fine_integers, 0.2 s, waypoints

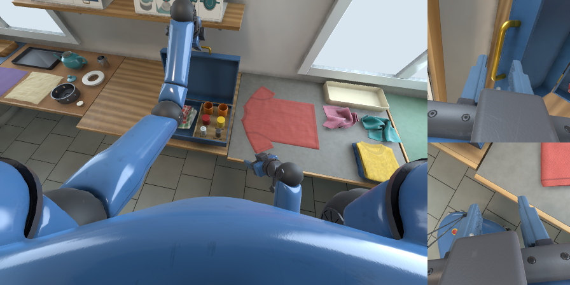R 337 -172 131, 51 28 -81, 47 -88 0, 50. L 808 69 367, 63 -11 -77, -76 13 -64, 32. Base. Head 0 63. Camera 93 0 783, 45 0 -89, 0 -100 0
33720,-17193,13133,-27685,-6949,-8876,4998,80762,6945,36675,-16706,19951,-7244,3154,0,0,0,18,10990

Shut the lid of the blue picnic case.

33709,-17188,13137,-27684,-6950,-8875,4998,81884,6732,35455,-16706,19929,-7268,3054,-13,0,0,22,10984
